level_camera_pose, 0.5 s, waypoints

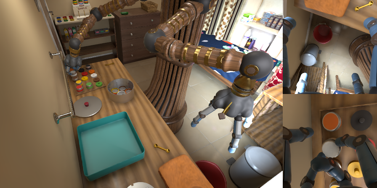R -569 730 1080, -36 92 13, 87 39 -31, 19, tips 0 -64 179, 30 1 179, 0 -26 113, -29 0 179. L 335 514 385, 0 100 0, -100 0 0, 195, tips 0 110 179, 110 0 179, 0 -110 179, -110 0 179. Base. Camera 798, 1 67 74, 100 -1 0
R358683520464592513587539469019t500500500i500500500m500500500r500500500 L584629346500600500400500500195t500500500i500500500m500500500r500500500 B500500500

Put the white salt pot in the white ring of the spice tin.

R358673520464592513587539469019i493500497r506500498
